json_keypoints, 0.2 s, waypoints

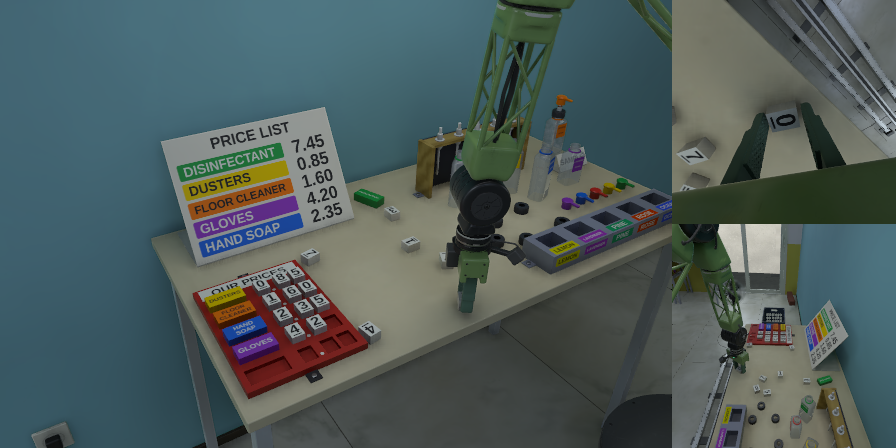R 662 108 831, 0 0 -100, -4 100 0, 43. Base. Camera 787 985 1540, 12 -84 -52, -99 -13 -2
{"arm": {"points": [662.0, 107.9, 951.0, 663.5, 76.5, 831.1, 660.9, 139.1, 831.0]}, "base": [0.0, 0.0, 0.000]}

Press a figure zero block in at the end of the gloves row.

{"arm": {"points": [661.6, 107.7, 951.9, 663.1, 76.2, 832.0, 660.5, 138.9, 831.9]}}
